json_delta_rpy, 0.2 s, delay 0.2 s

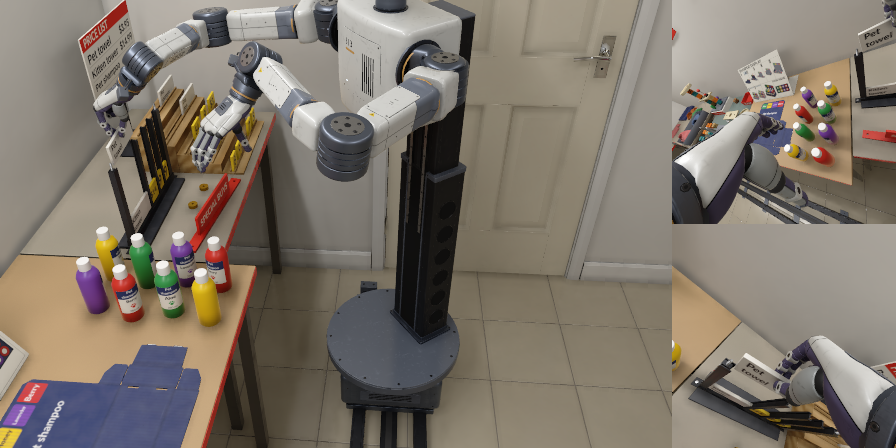R 659 -323 1096, -3 -10 -100, 80 -60 4, 2, tips 15 37 124, 23 54 126, 7 54 125, -10 40 60, -21 38 55. L 503 13 1148, 0 0 -100, -100 0 0, 96, tips 15 12 123, 21 -106 124, 4 -106 125, -13 -107 122, -28 -104 102. Base. Camera 884 1160 1855, -40 -69 -61, -86 52 -2

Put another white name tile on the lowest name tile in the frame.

{"right": {"position": {"x": -0.1, "y": 0.8, "z": -7.3}, "grip": 0.00}}
